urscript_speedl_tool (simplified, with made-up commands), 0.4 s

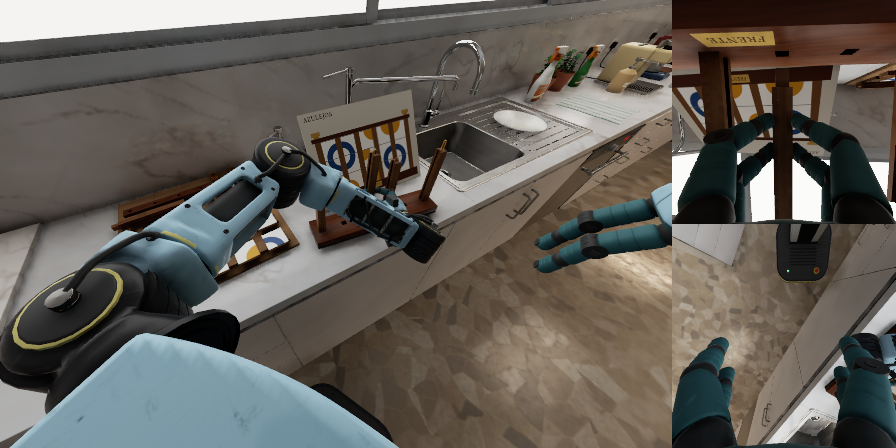R 305 222 117, 0 100 0, -85 0 52, 112, tips 19 -66 131, 19 66 131, -19 66 131, -19 -66 131. L 94 426 473, -36 27 90, -93 -4 -36, 13, tips 19 13 130, 19 -16 131, -19 -14 130, -19 12 130. Base. Head 32 49. Camera 1465, 0 75 66, 100 0 0

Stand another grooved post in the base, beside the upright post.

right: speedl(in_tool([0.000, 0.000, 0.000, 0.00, 0.00, 0.00]), a=5)
right: rq_move(0)
right: set_thumb([0.000, 0.000, 0.000])
right: set_index([0.000, 0.000, 0.000])
right: set_middle([0.000, 0.000, 0.000])
right: set_ring([0.000, 0.000, 0.000])
left: speedl(in_tool([0.001, 0.000, 0.001, 0.00, 0.00, 0.00]), a=5)
left: rq_move(255)
left: set_thumb([0.000, 0.000, 0.000])
left: set_index([0.000, 0.000, 0.000])
left: set_middle([0.000, 0.000, 0.000])
left: set_ring([0.000, 0.000, 0.000])
set_base([0.000, 0.000, 0.000])
set_head([0.00, 0.00])
